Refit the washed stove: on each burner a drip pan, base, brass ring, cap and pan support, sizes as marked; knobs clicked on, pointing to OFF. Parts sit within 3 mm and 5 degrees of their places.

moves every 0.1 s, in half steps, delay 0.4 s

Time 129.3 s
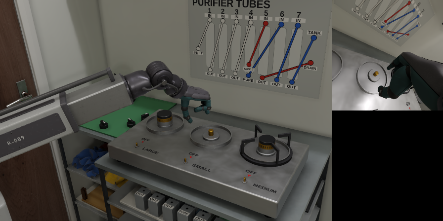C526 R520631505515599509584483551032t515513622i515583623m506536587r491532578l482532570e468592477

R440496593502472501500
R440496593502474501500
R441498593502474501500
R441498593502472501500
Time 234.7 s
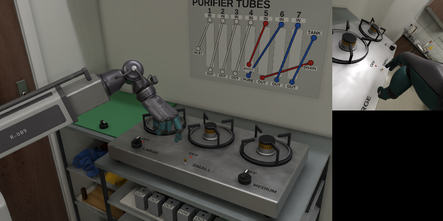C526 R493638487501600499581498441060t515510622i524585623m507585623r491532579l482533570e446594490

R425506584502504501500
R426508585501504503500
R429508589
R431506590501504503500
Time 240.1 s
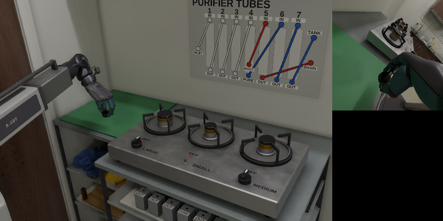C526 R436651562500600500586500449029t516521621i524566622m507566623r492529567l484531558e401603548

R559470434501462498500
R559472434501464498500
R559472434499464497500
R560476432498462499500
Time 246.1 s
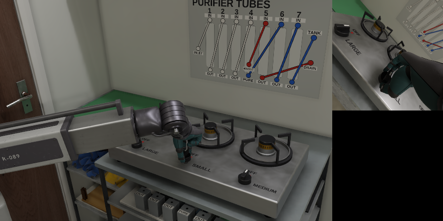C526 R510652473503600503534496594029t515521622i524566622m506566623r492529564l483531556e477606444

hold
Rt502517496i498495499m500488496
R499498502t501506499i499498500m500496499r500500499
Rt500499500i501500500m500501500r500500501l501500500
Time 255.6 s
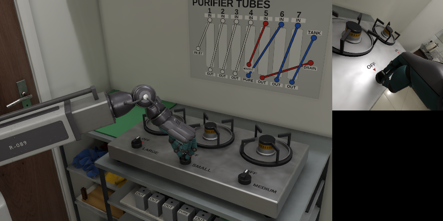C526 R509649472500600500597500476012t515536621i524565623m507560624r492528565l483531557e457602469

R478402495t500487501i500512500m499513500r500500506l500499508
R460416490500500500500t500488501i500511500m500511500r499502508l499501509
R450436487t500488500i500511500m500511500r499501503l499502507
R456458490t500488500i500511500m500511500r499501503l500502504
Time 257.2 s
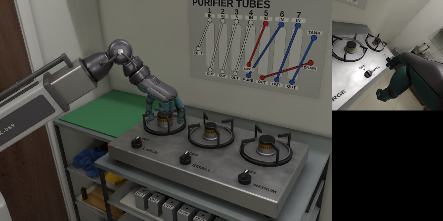C526 R497615469500600500597500476070t515505622i523590622m507590623r491531578l482533570e447575466

hold
hold
hold
hold
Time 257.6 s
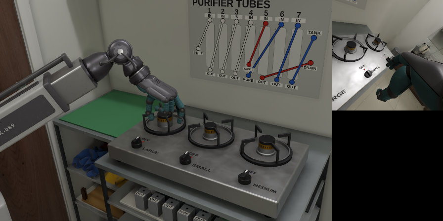C526 R497615469500600500597500476070t515505622i523590622m507590623r491531578l482533570e447575466

done
